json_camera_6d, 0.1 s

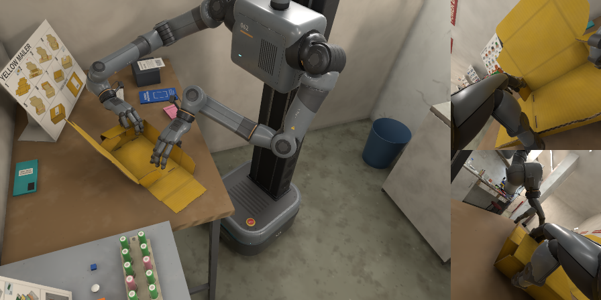R -350 -78 1273, 24 88 41, 72 12 -69, 67, tips 17 3 124, 27 87 124, 6 87 125, -13 40 67. L -204 14 1178, -17 80 57, 50 -43 75, 96, tips 16 19 119, 30 -111 122, 6 -113 121, -19 -113 118. Base. Camera 1743, 5 -69 -72
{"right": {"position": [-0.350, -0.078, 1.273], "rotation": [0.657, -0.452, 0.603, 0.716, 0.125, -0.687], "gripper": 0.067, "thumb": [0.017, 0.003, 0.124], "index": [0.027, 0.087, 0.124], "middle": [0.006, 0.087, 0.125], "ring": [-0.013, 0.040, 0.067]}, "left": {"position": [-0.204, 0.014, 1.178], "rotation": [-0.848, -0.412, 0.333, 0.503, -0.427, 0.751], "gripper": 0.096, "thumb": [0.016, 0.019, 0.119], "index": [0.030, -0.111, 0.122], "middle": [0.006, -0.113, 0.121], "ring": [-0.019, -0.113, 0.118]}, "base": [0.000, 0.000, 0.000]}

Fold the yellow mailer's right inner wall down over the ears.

{"right": {"position": [-0.353, -0.082, 1.273], "rotation": [0.654, -0.456, 0.604, 0.688, 0.027, -0.725], "gripper": 0.037, "thumb": [0.018, 0.028, 0.122], "index": [0.026, 0.075, 0.124], "middle": [0.006, 0.076, 0.123], "ring": [-0.013, 0.040, 0.064]}, "left": {"position": [-0.206, 0.017, 1.178], "rotation": [-0.839, -0.421, 0.345, 0.520, -0.432, 0.736], "gripper": 0.096, "thumb": [0.016, 0.022, 0.117], "index": [0.031, -0.117, 0.118], "middle": [0.006, -0.116, 0.120], "ring": [-0.019, -0.116, 0.116]}, "base": [0.000, 0.000, 0.000]}
